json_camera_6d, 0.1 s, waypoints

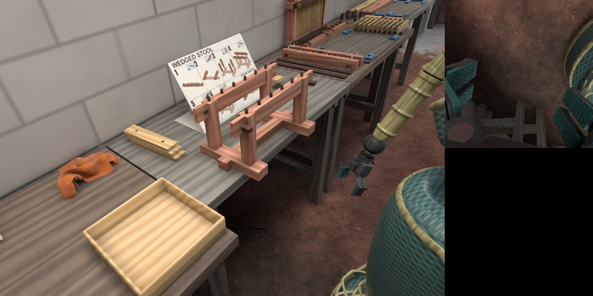R 571 174 1353, -29 82 49, 22 55 -80, 112. Base. Camera 1438, -10 -80 -59
{"arm": {"position": [0.571, 0.174, 1.353], "rotation": [0.932, 0.120, 0.343, 0.224, 0.554, -0.802], "gripper": 0.112}, "base": [0.000, 0.000, 0.000]}

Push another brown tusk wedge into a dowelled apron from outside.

{"arm": {"position": [0.573, 0.192, 1.365], "rotation": [0.933, 0.119, 0.340, 0.222, 0.553, -0.803], "gripper": 0.112}, "base": [0.000, 0.000, -0.001]}
